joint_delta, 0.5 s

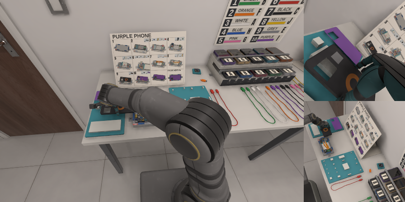R joints -41 14 2 104 -40 41 69, 449 279 53, 1 0 -100, 100 1 1, 51, tips 13 -4 105, 13 81 106, 5 37 53. Torso joints 385. Base. Head -5 48. Camera 18 153 555, 67 -6 -74, -9 -100 0

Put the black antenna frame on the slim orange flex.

R582272440758542405363485t500508502i500493501m500500500 B500500500 E499500
